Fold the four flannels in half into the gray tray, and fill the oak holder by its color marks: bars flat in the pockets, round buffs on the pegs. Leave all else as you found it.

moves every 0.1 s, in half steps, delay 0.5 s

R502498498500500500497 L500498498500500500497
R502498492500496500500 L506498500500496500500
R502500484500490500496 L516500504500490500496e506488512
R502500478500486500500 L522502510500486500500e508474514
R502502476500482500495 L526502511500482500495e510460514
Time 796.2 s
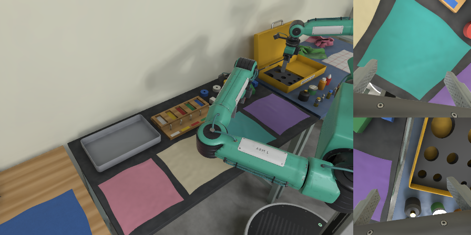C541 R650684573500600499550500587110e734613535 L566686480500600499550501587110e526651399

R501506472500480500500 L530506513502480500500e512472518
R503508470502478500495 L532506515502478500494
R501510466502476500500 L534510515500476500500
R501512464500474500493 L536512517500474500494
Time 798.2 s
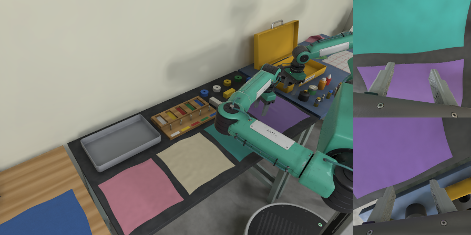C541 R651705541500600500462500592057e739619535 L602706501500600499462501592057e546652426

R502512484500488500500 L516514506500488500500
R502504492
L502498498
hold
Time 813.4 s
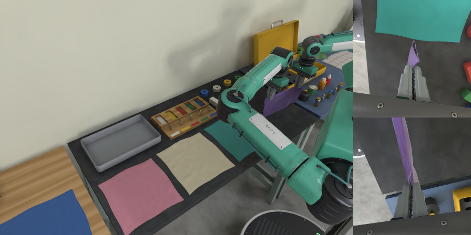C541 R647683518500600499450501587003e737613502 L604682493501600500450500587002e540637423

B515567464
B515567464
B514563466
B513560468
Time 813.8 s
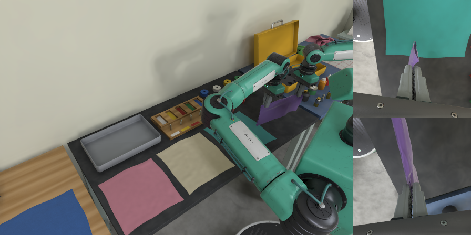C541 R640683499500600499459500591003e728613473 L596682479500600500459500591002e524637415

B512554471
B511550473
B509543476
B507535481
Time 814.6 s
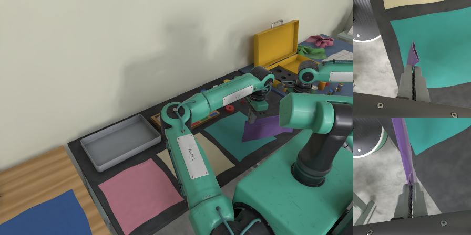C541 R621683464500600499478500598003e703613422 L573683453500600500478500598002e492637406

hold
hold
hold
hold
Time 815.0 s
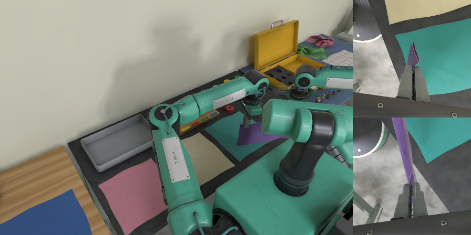C541 R616683458500600500482500598003e698613414 L568682449500600500482500598002e487637405

hold
hold
hold
hold
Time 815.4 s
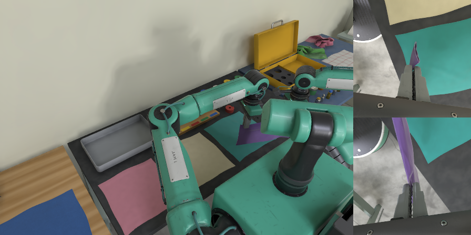C541 R617683458500600499482500598003e698613414 L568683449500600500482500598002e486637405

L500498496
hold
hold
hold
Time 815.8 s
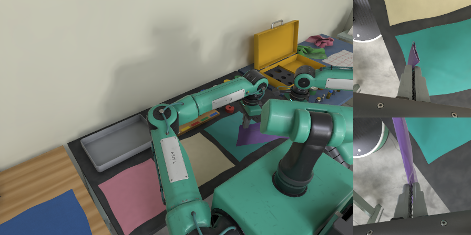C541 R617683458500600499482501598003e698613414 L568683449500600500482500598002e486637405

hold
hold
hold
Re504512506
Re512540516
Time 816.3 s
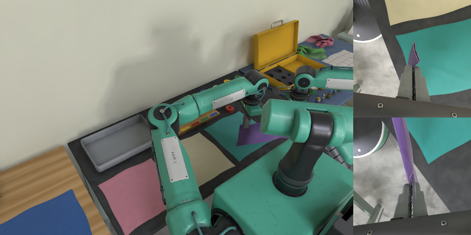C541 R617683458500600499482501598003e698613414 L568683449500600500482500598002e487637405

Re518560522
Re516564524
Re513566526
Re508560524
R500498498e504552522
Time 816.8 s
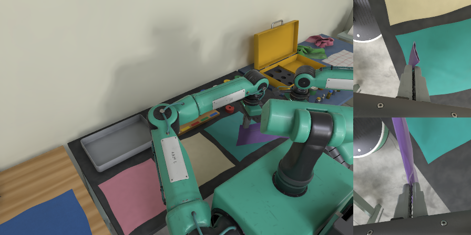C541 R617683458500600500482500598003e699617416 L568682449500600500482500598002e487637405

Re504546518
Re502546518
Re500540516
Re500536514
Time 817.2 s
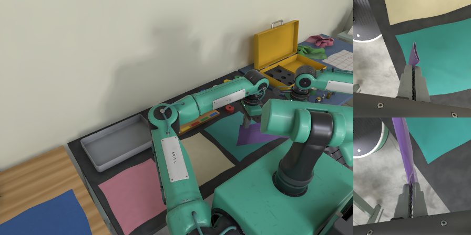C541 R617683458499600499482501598003e702630420 L568683449500600500482500598002e486637405

Re498534514
Re500532512
Re498530512
Re498526510
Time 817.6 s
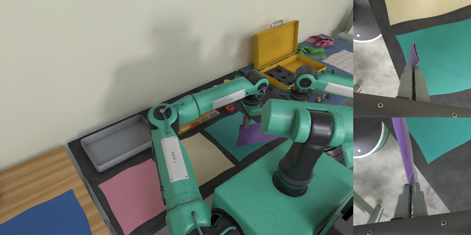C541 R617683458500600499482501598003e702640424 L568683449500600500482500598002e486637405

Re498524510
Re498520508
Re500516506
Re498520504
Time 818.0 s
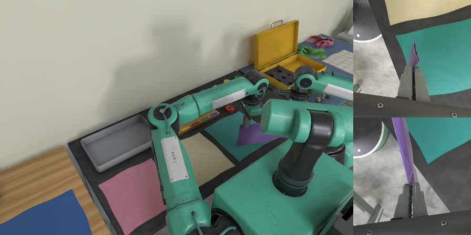C541 R617683458500600499482501598003e702647426 L568682449500600500482500598002e486637405

Re498522506
Re498524506
Re496528508
Re496528508
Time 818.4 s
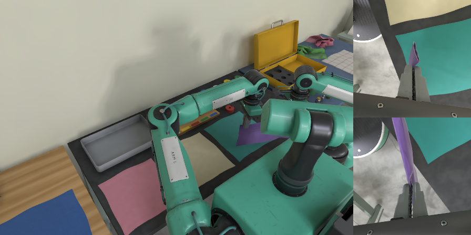C541 R617683458500600499482501598003e701651428 L568683449500600500482500598002e486637405

R496498496e490542518 L494498496e504498502
R482496492502498500500e483536530 L482496490500498500500e486500496
R468494491502496500500 L470496485500496500500
R462494489502496498500 L460496483500496500500
R460494487500496498500 L458494481500496500500
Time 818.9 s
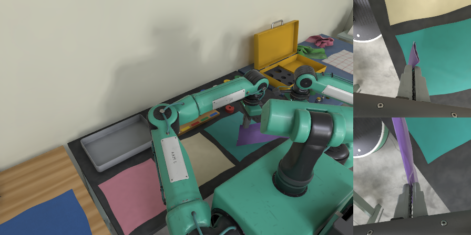C541 R617683458500600499482501598003e701652428 L568683449500600500482500598002e486637405

R456492487500496500500 L458494481500496502500
R454494489500496502500 L456494481500496502500
R454494489500496502500 L452494479500496500500
R450494487502494500500 L450494479502496500500
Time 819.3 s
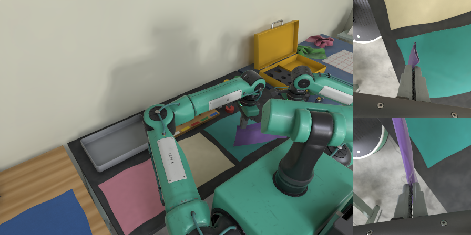C541 R611682456500600500480500598003e697655436 L563682447501600500480500598002e481637403

R446492487502494500500 L446494479502494502500
R442492489500494500500 L444494479500494502500
R440494489500494500500e445472549 L442494479500494500500
R440494489502494500500e443474547 L440494481500494500500
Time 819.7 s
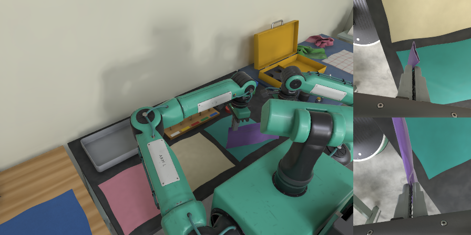C541 R601681454500600500477500597003e690651446 L553681443500600500477500597002e471637399

R438492491502494502500e437480545 L440494481500494502500
R436494491502494502500e437480543 L438494481502494502500
R434494493502494502500 L436494481502494502500
R430492493502494502500 L434494481502494502500
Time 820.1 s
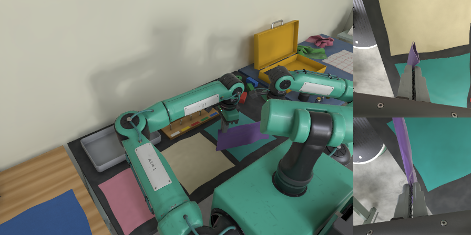C541 R588680452500600501472499596003e678646457 L541680439500600501473499596002e460637393

R428494493502494500500 L432494483502494502500
R426494495502492500500 L430494483502492502500
R426494497502492502500 L430494485502492502500
R424494499504494502500 L430494487502494502500
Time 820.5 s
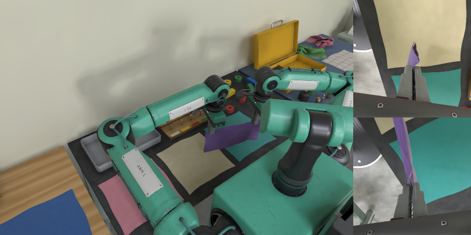C541 R574679451499600502468498595003e664641467 L528679436500600502468498595002e449637386

R424494499504494502500 L428496487502492502500
R422496502504492502500e422484518 L426496487504492502500
R422496504504492502500 L426496491504492502500
R422494504504492504500 L426496493504492504500
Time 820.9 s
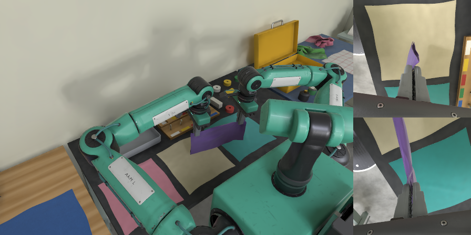C541 R558678451499600504463496593003e647638475 L512678433499600504463496593002e439638376

R422496506504492504500 L428496493504492504500
R422496510504492504500 L428496495504492504500
R420496512506492504500 L426496497504492504500
R420498512506492504500 L428498499504492504500
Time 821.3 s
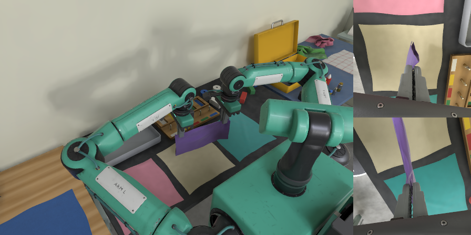C541 R541678452498600506458493591003e629634479 L497678431498600506458493590002e430639366

R422498514504492502500 L430498501506492504500
R424498515504492504500e434494493 L430498503506492504500
R424498517506492504500 L430498505504492504500
R426498517506492504500 L432498507506492504500
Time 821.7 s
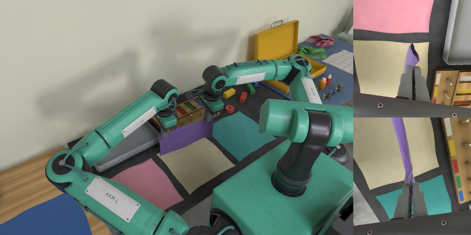C541 R524677454495599509453490588003e614633480 L480678431495599509453490588002e424640356

R424498519506494506500 L434498507506494504500
R426498521506494506500 L434498509506494504500
R428498521506492504500 L436500511506492504500
R430500523506492504500 L438500511506492506500
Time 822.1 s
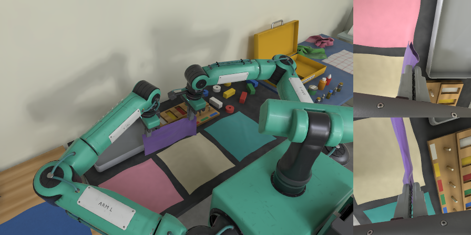C541 R507677457493599512448486584003e599632479 L465678432493599512448486584002e420641348

R432502523506494506500e448500483 L440500513506494506500
R436502523506496506500 L442498515506496504500
R440498523506498506500 L442500517504498504500
R440500521506498506500 L442500521506498506500
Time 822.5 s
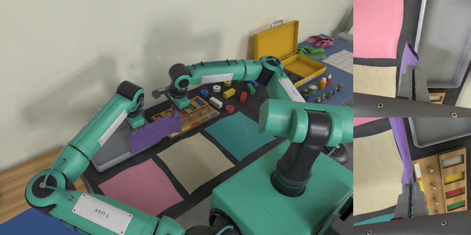C541 R491678462490598516444481581003e586632476 L450678434490598516444481581002e417643343

R442502523506500506500 L444500521506498506500e500500500
R446502523504500506500 L446500519506500506500e500500500
R450500521504500506500 L450498521506500504500e502500508
R452500521506500506500e456520481 L452500521506500504500
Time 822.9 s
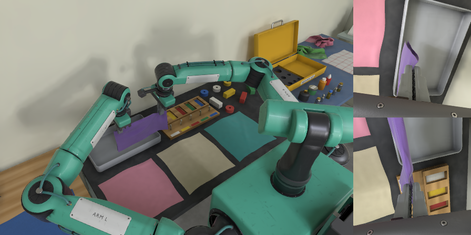C541 R476678467486597520442476578003e576632472 L436678438487597519442476578002e417644340

R452500523506500504500e454520477 L454498521506500506500
R456502523504500504500e458512477 L456500521
R460502521504500506500 L460500521504500504500
R462500521504500506500 L464500519506500504500
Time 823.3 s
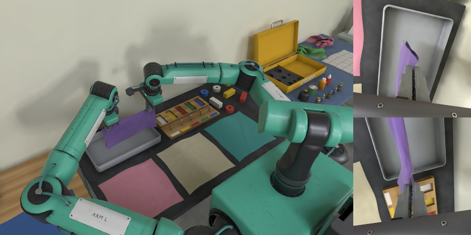C541 R464679472483596523443471577003e566633468 L424679443483596523443472577002e416644340

R464500519506500504500 L466500519506500504500
R466500517506500504500 L466500517504500504500
R470500517504500504500 L470500517504500504500
R476500514 L476500514
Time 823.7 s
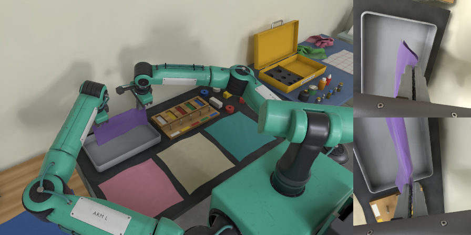C541 R453679477481594526444467576003e558636464 L414679447481595526444468576002e417644342

R488498508502500502500 L488498506
R500498502 L500496500502498502500
hold
hold
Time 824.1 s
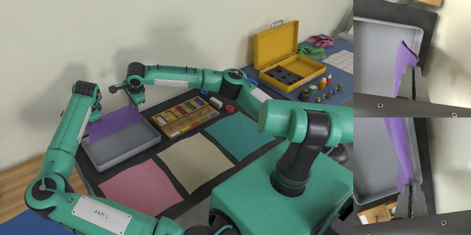C541 R445680481479593529444464575003e551637459 L406680452479593529445464575002e417645343

L502498500
hold
R506498500
hold
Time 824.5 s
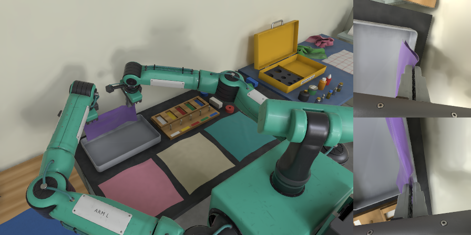C541 R443680482478593530445463574003e549638457 L404680452478593530444462574002e418645344

hold
hold
hold
hold
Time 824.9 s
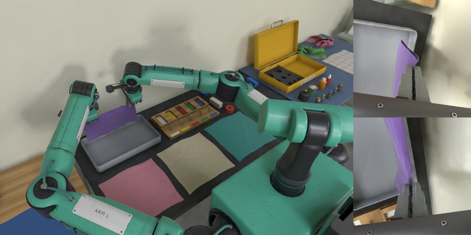C541 R443680482478593530445463574003e549638458 L404680453478593530444463574002e418645344

hold
hold
hold
hold
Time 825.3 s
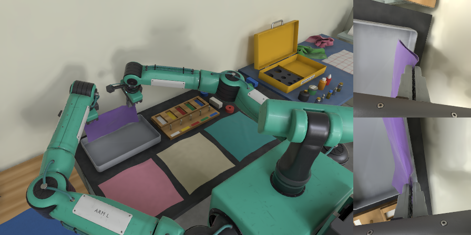C541 R444680482478593530445463574003e549638458 L404680453478593530444463574002e418645344

hold
hold
hold
hold
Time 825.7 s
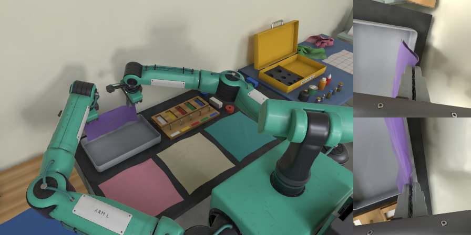C541 R444680482478593530445463574003e549638458 L404680453478593530444463574002e418645344

hold
hold
hold
hold
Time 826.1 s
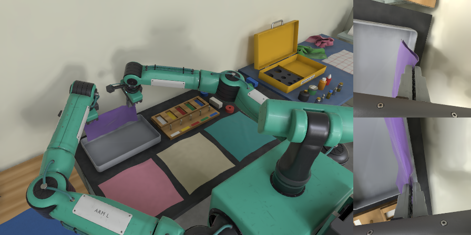C541 R444680482478593530445463574003e549638458 L404680453478593530444463574002e418645344

hold
hold
hold
hold
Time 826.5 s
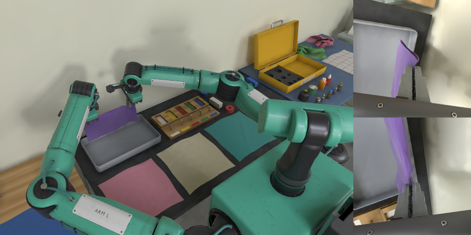C541 R444680482478593530445463574003e549638458 L404680453478593530444463574002e418645344

hold
R502500506 L500500506
R498502514 L496502514
R496504518 L494504518
R494506518 L494504516
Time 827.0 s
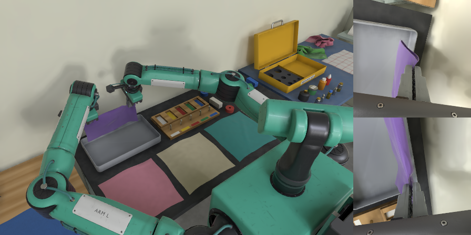C541 R444680482478593530445463574003e549638458 L404680453478593530444463574002e418645344

R494508516 L494506516
R496508516 L494508516
R496510516 L494512516
R496514516 L494514516
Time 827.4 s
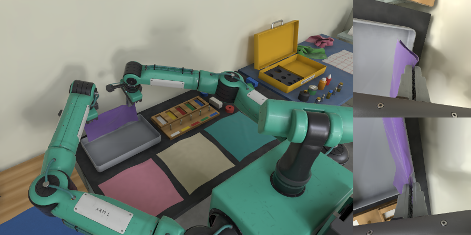C541 R443681485478593530445463574003e548638457 L403681455478593530444463574002e419645346

R496522514 L494520514
R498526512 L498524510
R502526504 L502526502
R508526494 L506526496
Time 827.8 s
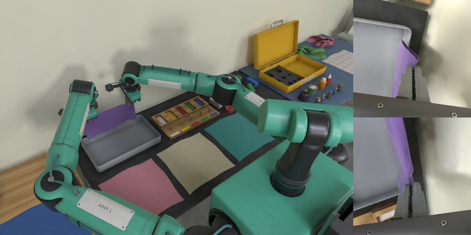C541 R441683488478593530445463574003e545640455 L401684459478593530444463574002e420646350

R514526486e508510510 L512524486
R520524482 L518522480
R522520478 L520520478
R524520476 L520520476
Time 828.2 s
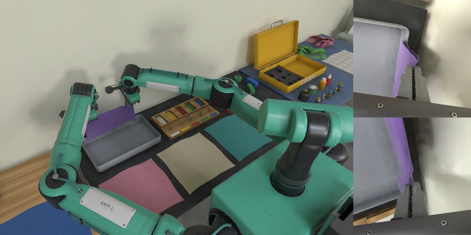C541 R440689491478593530445463574003e543644454 L400689461478593530444463574002e421649352

R522520476 L522520476
R522520476 L520520476
R522520476 L520520476
R522520478 L520522476
